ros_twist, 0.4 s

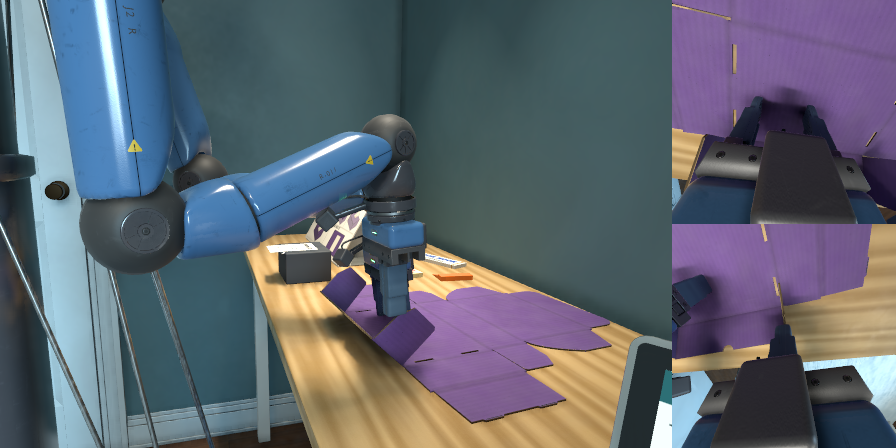R 399 -150 96, 7 0 -100, -1 -100 0, 0. L 480 10 17, 14 0 -99, 1 -100 0, 60. Base. Camera 111 -692 309, 34 93 -16, 94 -35 0

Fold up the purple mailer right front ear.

right_twist: {linear: {x: 0.116, y: -0.005, z: -0.039}, angular: {x: -0.01, y: 0.04, z: 0.00}}
right_gripper: {position: 0.001}
left_twist: {linear: {x: 0.000, y: 0.000, z: 0.000}, angular: {x: 0.00, y: 0.00, z: 0.00}}
left_gripper: {position: 0.060}
cmd_vel: {linear: {x: 0.001, y: 0.000}, angular: {z: 0.002}}
